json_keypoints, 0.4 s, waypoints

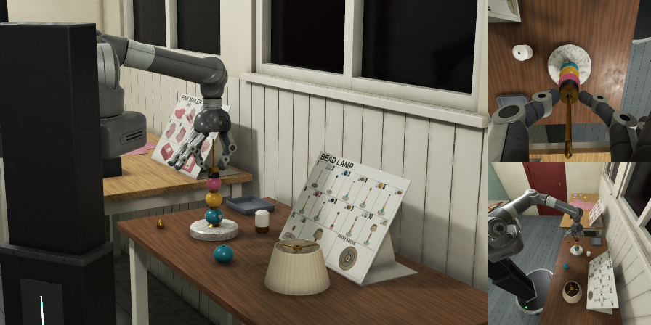R 635 -35 228, 0 0 -100, -74 67 0, 28, tips 0 -27 176, 30 124 157, 0 24 178, -30 123 159. Base. Camera -1378 -1000 749, 90 38 -23, 39 -92 0
{"arm": {"points": [635.3, -34.9, 348.1, 653.0, -51.4, 228.1, 617.5, -19.2, 228.0], "thumb": [0.0, -27.3, 176.1], "index": [30.3, 124.3, 157.0], "middle": [0.0, 24.0, 178.3], "ring": [-30.3, 123.1, 158.5]}, "base": [0.0, 0.0, 0.000]}

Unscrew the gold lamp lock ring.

{"arm": {"points": [635.2, -35.2, 347.9, 647.0, -44.5, 228.0, 623.4, -26.5, 227.9], "thumb": [0.0, -16.8, 172.1], "index": [30.3, 116.9, 163.5], "middle": [0.0, 9.5, 172.9], "ring": [-30.3, 114.7, 164.8]}}
